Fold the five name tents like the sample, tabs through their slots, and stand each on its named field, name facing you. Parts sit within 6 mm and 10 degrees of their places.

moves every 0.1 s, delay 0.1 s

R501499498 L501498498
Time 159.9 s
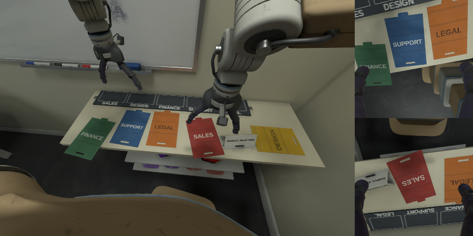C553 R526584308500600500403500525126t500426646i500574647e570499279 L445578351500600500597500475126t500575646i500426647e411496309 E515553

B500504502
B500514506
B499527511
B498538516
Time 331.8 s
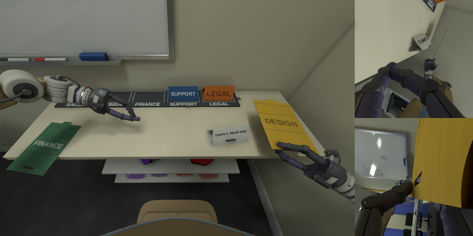C550 R579591299424495564500600508000t500492645i500505646e641542233 L461584331591541502538414535000t500474636i500467656e372541277 E500550

Lt500493495 B500535500
B500543500
B501550500
Lt500492492i500515499 B501555500
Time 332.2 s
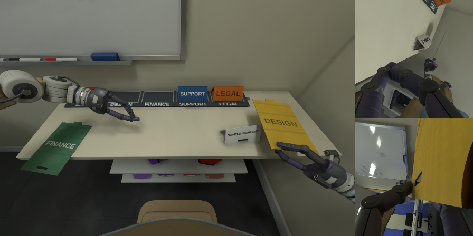C550 R579591299424495564501600508000t500492645i500505646e641542233 L460584331591541502538414535000t500473636i500467656e372541277 E500550

Lt500495495 B500562500
Lt500495495 B500566500
Li500515499 B500568500
B501570500
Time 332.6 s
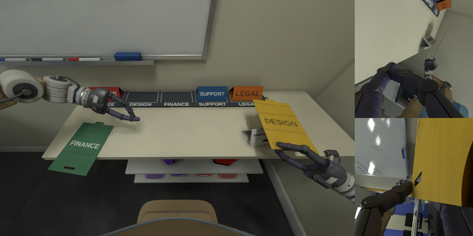C550 R579591299424495564501600508000t500492645i500505646e641542233 L461584331591541502538414535000t500473636i500467656e372541277 E500550

Lt500494494i500514500 B501570500
B500568500
B500564500
Li500518498 B500562500
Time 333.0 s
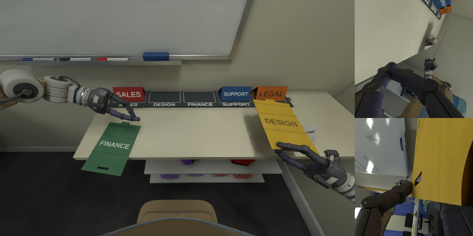C550 R580591299424495564501600508000t500492645i500505646e642542233 L461584331591541502538414535000t500474636i500466656e373541277 E500550

B500554500
Lt500494495i500515498 B500550500
Lt500494495i500517497 B501542500
Lt500492494i500514498 B501533500
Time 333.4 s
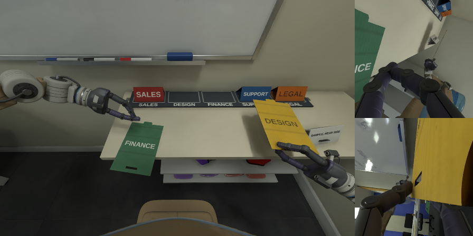C550 R580591299424495564501600508000t500492645i500505646e642542233 L461584331591541502538414535000t500474637i500468656e373541277 E500550

Lt500491492i500513499 B500524500
Lt500493494 B500515500
Lt500494494 B500507500
hold
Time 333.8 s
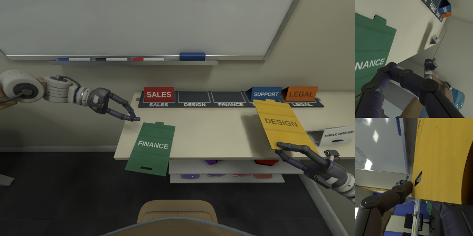C550 R580591299424495564501600508000t500492645i500505646e642542233 L461584331591541502538414535000t500473636i500466656e373541277 E500550

Lt500494495
hold
hold
Lt500493494
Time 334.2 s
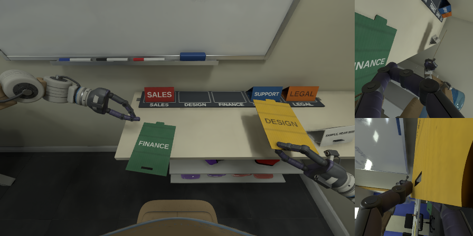C550 R580591299424495564501600508000t500492645i500505646e641542233 L461584331591541502538414535000t500474636i500467656e372541277 E500550

Lt500495495
Lt500495496
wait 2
R475499498500498500500 Lt500495495
R451499496500497500500
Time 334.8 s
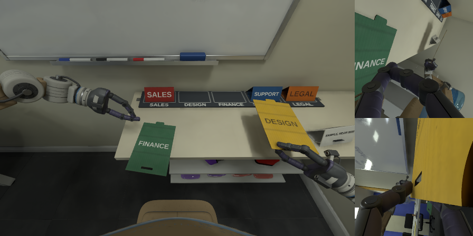C550 R579591299424495564501600508000t500492645i500505646e641542233 L461584331591541502538414535000t500474637i500467656e372541277 E500550

R444501495500497500500 Li500514500
R448505494500497500500 Lt500495495
R451510492500497500500 Li500518498
R455515491499498499500 Li500516498
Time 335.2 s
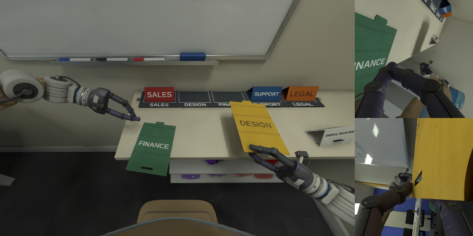C550 R555593297421494561499600509000t500492645i500505646e640549237 L461584331591541502538414535000t500475637i500467657e373541277 E500550

R459518490498499499500 Li500514499
R461520489 Lt500492493i500513499
R462521489498500500500e480537515 Lt500490491
R462521490e477537514 Lt500492494
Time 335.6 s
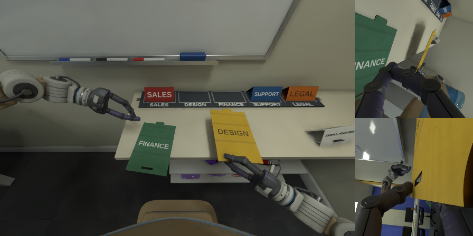C550 R537602293420496560500600507000t500492645i500505646e635564243 L461584331591541502538414535000t500475637i500468657e373541277 E500550

R463521490499500499500e475535510 Li500517498
R463521489498500499500 Lt500492494i500514498
R471519489497500499500 Lt500494495
R481517489497500499500 Lt500494494i500517497
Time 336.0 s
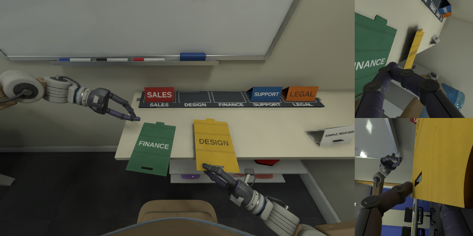C550 R521612288420497560500600504000t500492645i500505646e624580248 L461584331591541502538414535000t500474637i500467656e373541277 E500550

R491514489497500500500 Lt500493493i500514499
R498510491497500500500 Lt500491491
R500504495 Lt500494494
hold
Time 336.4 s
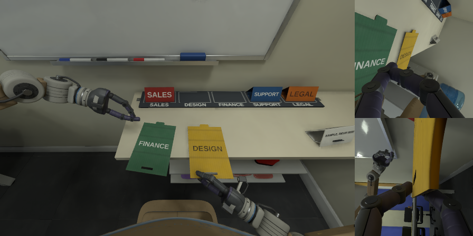C550 R518617285420500560500600500000t500492645i500505646e619586246 L461584331591541502538414535000t500473636i500467656e373541277 E500550

R500499499 Lt500494495
Lt500494495
hold
Lt500493494
Rt500508497i500488495 L513500500
Rt500501500i500499500 L537502503t500494496
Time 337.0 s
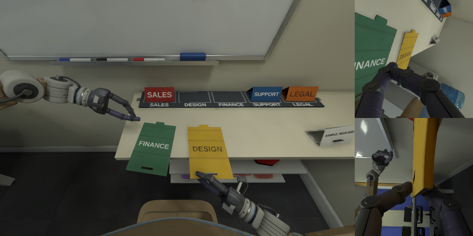C550 R518617285420500560500600500000t500492645i500505646e619586246 L461584331591541502538414535000t500474636i500467656e373541277 E500550

Rt500498500i500502500 L554503505
Rt500496499i500504499 L559502505500500500500t500493495i500514498
R504499493500499500500t500489499i500512499 L560503504t500493494
R511499482500498500500t500477500i500525499 L559503505501500500500t500494494i500514499
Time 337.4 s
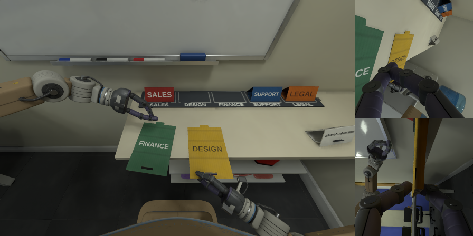C550 R518617285420500560500600500001t500490646i500508646e619586246 L481586333591541501538414535000t500474637i500467656e383545286 E500550

R517507476501497500500t500471501i500531501 L557504505
R521522477501496500500t500479501 L558508504500500500500
R520534489500496500500t500490500i500513500 L555514504500500500500
R517543504500496500500 L554522505
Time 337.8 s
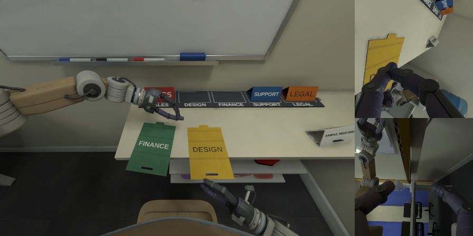C550 R524622276418500557500600500058t500461646i500536647e622584242 L506589336591541500538414534000t500474636i500467656e401549297 E500550

R510535523500497500500 L543526504
R502517544 L532528502
R497503544e493502523 L519526501
R497499522 L507521501t500494495
